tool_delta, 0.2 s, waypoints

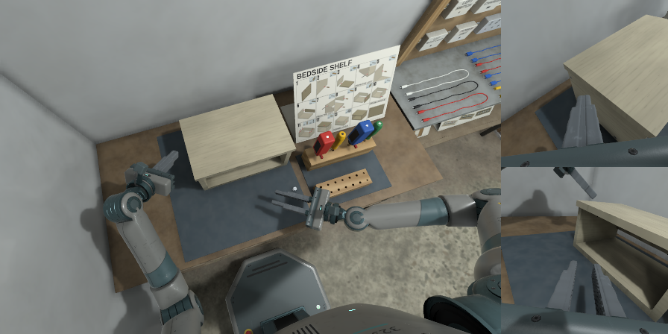R 95 848 200, -90 29 33, 33 -4 94, 26. L -254 766 325, 24 57 78, 96 0 -29, 0. Base. Camera 1810, 0 94 35, 100 0 0

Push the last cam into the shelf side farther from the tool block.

R460529467467483521500 L500500500500500500501 B500500500
